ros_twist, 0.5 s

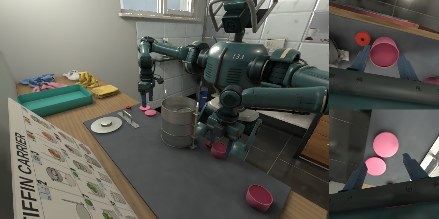R 375 -261 76, 0 0 -100, 86 51 0, 77. L 366 176 40, 0 0 -100, -1 100 0, 56. Base. Camera 815 368 433, -59 -66 -47, -75 66 1

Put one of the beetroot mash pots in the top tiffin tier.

right_twist: {linear: {x: 0.000, y: 0.000, z: 0.000}, angular: {x: 0.00, y: 0.00, z: 0.00}}
right_gripper: {position: 0.077}
left_twist: {linear: {x: 0.001, y: -0.002, z: 0.161}, angular: {x: 0.00, y: 0.00, z: 0.00}}
left_gripper: {position: 0.046}
cmd_vel: {linear: {x: 0.000, y: 0.000}, angular: {z: 0.000}}
